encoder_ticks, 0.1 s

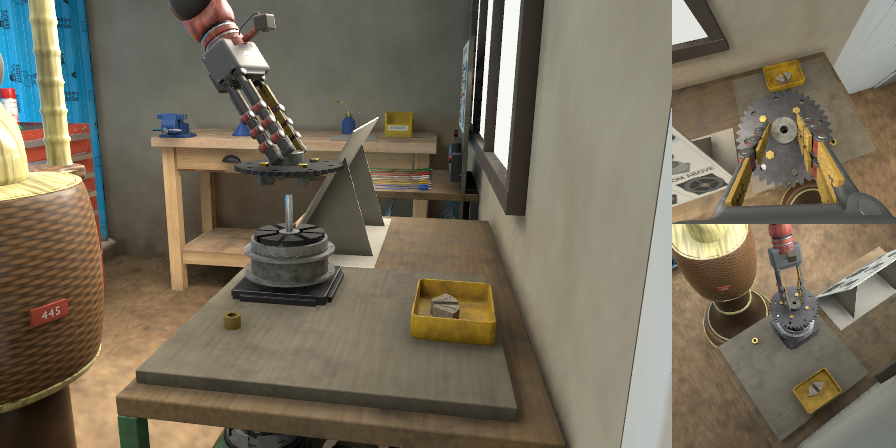R joints -38 -9 30 122 -75 19 -79, 485 244 257, 58 5 -81, 10 -100 1, 42. Torso joints 266. Base. Camera 1004 -463 353, -50 83 -25, 85 52 0
1617,1949,2395,3432,1191,2266,1154,42,266,0,0,2048

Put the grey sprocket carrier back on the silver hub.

1594,1923,2445,3419,1141,2258,1203,29,267,0,0,2048
